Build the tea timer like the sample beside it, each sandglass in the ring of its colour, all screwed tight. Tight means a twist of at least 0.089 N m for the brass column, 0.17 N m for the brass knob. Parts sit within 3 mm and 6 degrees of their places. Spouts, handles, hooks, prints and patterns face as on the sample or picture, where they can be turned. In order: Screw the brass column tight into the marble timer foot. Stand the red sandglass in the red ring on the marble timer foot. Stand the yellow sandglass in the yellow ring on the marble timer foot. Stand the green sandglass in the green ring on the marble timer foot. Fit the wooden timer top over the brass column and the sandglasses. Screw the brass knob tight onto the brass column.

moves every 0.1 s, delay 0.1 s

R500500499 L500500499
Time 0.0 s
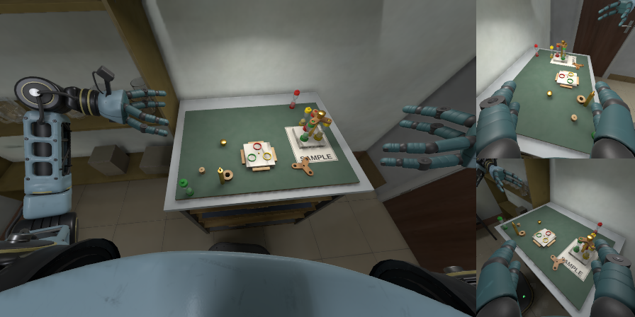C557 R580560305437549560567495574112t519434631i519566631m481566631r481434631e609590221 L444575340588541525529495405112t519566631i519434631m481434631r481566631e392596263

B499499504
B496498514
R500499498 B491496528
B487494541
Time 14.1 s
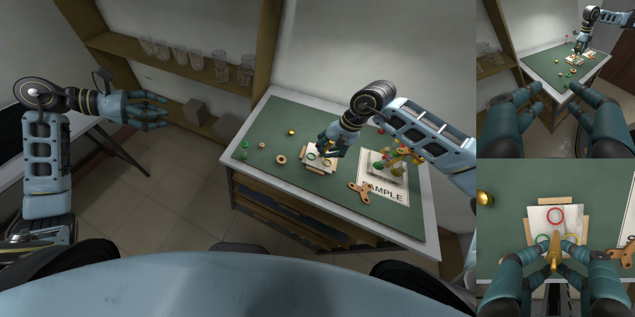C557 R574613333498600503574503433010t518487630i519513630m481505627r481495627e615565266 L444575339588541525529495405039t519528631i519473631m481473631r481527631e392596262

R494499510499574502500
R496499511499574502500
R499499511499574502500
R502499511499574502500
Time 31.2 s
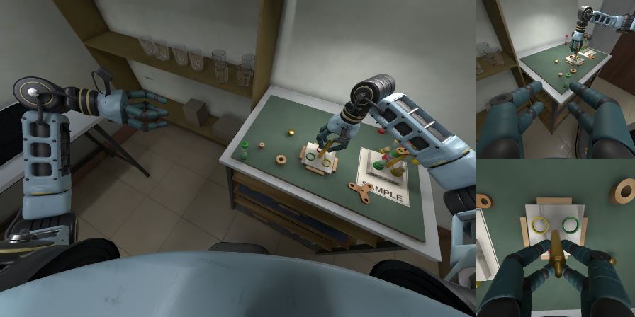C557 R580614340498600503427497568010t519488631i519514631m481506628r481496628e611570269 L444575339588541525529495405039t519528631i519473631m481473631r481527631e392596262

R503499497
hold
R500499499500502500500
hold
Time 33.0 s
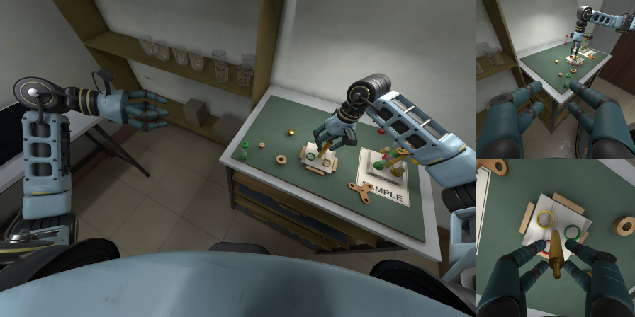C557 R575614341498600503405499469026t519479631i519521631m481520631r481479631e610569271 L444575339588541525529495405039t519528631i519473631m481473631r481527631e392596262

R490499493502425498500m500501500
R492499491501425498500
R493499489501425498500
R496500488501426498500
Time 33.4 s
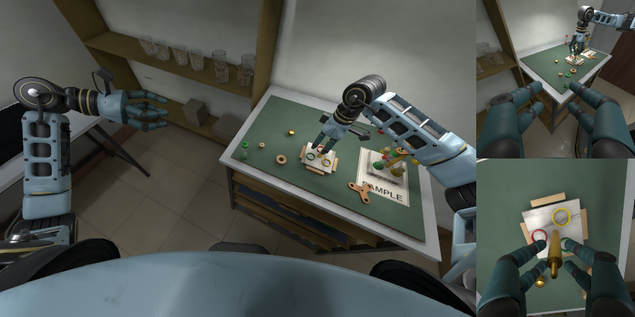C557 R572614338498600503464502407026t519479631i519521631m481521631r481479631e611567271 L444575339588541525529495405039t519528631i519473631m481473631r481527631e392596262

R498500487501426498500
R501500487501426498500
R504500487501425498500
R506500489501425498500
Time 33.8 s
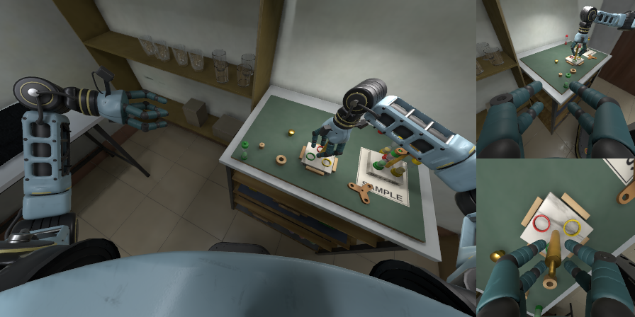C557 R573614335499600503539503408026t519479631i519521631m481521631r481479631e613566268 L444575339588541525529495405039t519528631i519473631m481473631r481527631e392596262

R508500490501425498500
R509500492501425498500
R511499494501425498500
R512499497501425499500
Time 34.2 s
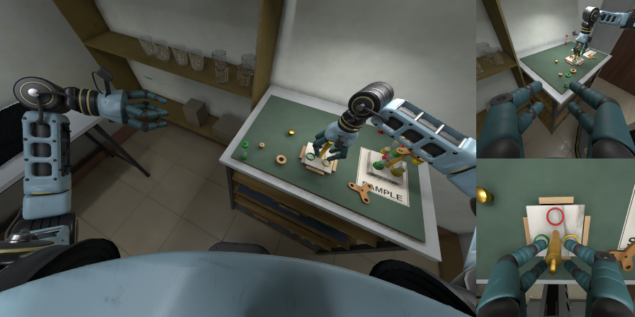C557 R576614332499600503599502484026t519479631i519521631m481521631r481479631e615564265 L444575339588541525529495405039t519528631i519473631m481473631r481527631e392596262

R512500500501425499500
R512500502501425498500
R511500505502426498500
R509499507502425498500
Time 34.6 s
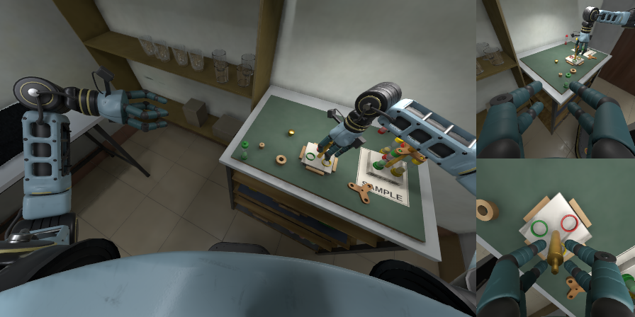C557 R580614333498600503575500566026t519479631i519521631m481521631r481479631e616562264 L444575339588541525529495405039t519528631i519473631m481473631r481527631e392596262

R507499509502425498500
R505499510502425498500
R502499510501425498500
R500499510501429498500
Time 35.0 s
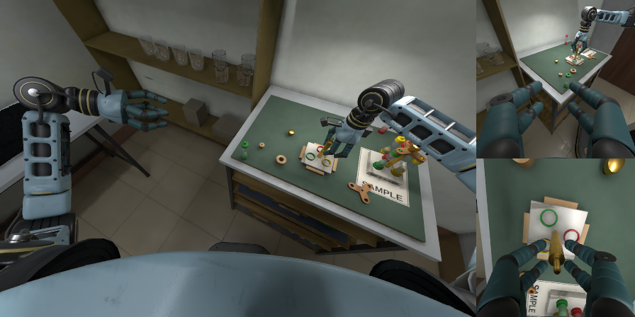C557 R581614337498600503497497600026t519479631i519521631m481521631r481479631e615562265 L444575339588541525529495405039t519528631i519473631m481473631r481527631e392596262

R499499507501450498500
R499499503501473499500
hold
hold
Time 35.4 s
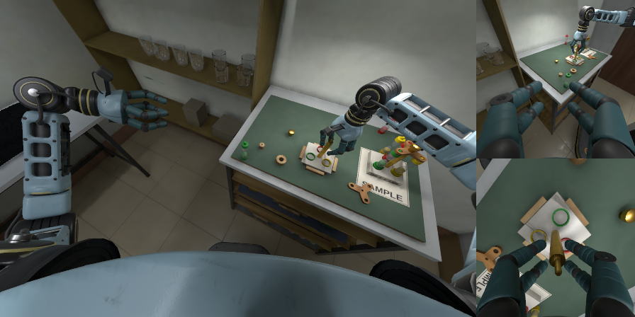C557 R581614338498600503463497593026t519479631i519521631m481521631r481479631e615562267 L444575339588541525529495405039t519528631i519473631m481473631r481527631e392596262

hold
R500500499
hold
hold
R500500499
hold
R500500499
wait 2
R500500499500501500500t500505500i500495500m500495500r500505500
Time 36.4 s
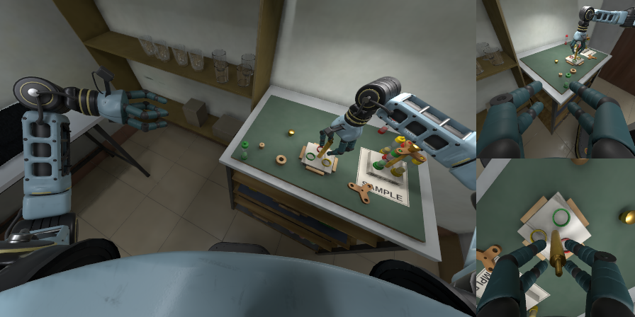C557 R581614338498600503464497593025t519479631i519521631m481521631r481479631e615562267 L444575339588541525529495405039t519528631i519473631m481473631r481527631e392596262

R499500499
R499499499500502500500t500505500i500495500m500495500r500506500
R499499499500502500500t500505500i500495500m500495500r500506500
R500499499500504500500t500505500i500495500m500495500r500506500e500495502
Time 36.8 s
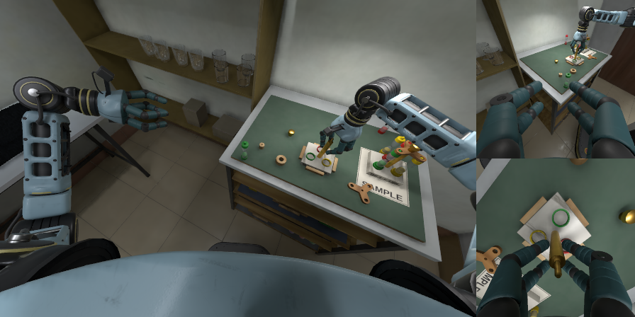C557 R581614338498600503466497594014t519485631i519516631m481515631r481486631e614562267 L444575339588541525529495405039t519528631i519473631m481473631r481527631e392596262

R500499498500505500500t500501500i500497500m500495500r500506500e501496500
R501499498500510500500t500501500m500497500r500502500
R501500496500518501500t500513494i500480491m500483492r500517491
R501500493500535501500t500524487i500465479m500469480r500531479
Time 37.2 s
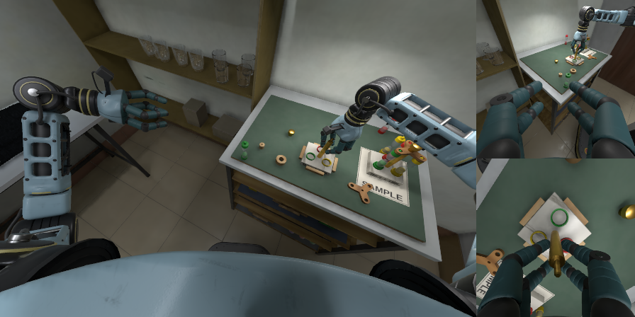C557 R581614338498600503476497597012t519486631i519514632m481509630r481491630e615561267 L444575339588541525529495405039t519528631i519473631m481473631r481527631e392596262

R500500490499552502500t500530482i500459470m500464472r500536471
R498500489499564502500t500528483m500469475r500531475
R496499489499569502500t500529482i500458467m500467473r500533473
R494499489499571502500t500530481i500457466m500466472r500534471
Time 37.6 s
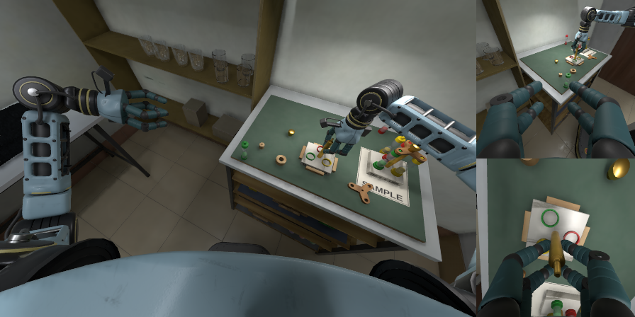C557 R581615335498600503551498586009t519488630i519513631m481505628r481496628e616561265 L444574339588541525529495405039t519528631i519473631m481473631r481527631e392596262

R492499490499571502500
R491499492499571502500
R490499494499570503500
R489499496499570503500
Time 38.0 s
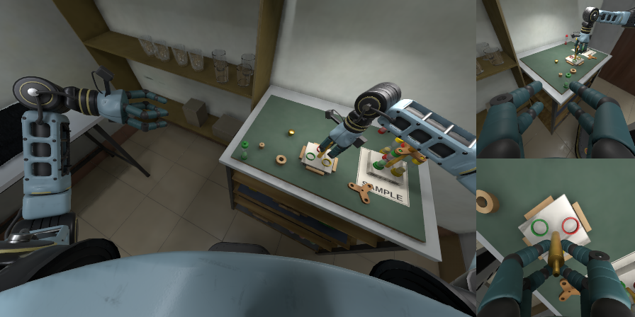C557 R578615332499600503596500530009t519488630i519513631m481505628r481496628e616562264 L444574339588541525529495405039t519528631i519473631m481473631r481527631e392596262

R489499499499571503500
R489499501498571503500
R489499503499571503500
R490499505499571502500
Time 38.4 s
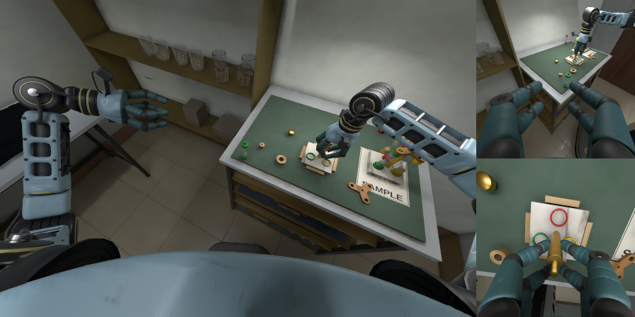C557 R574615333498600503580503440009t519487630i519513631m481505628r481496628e615564266 L444575339588541525529495405039t519528631i519473631m481473631r481527631e392596262

R492499507499569502500
R495499507499559502500
R496499506500547502500e496501506
R498499505500539501500
